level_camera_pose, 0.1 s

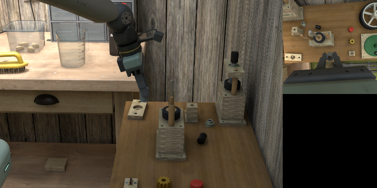R 5 527 1162, 30 95 0, -2 0 -100, 23. Camera 748, 0 42 91, 100 1 0
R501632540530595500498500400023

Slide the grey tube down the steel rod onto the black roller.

R507622544530595499495500400011
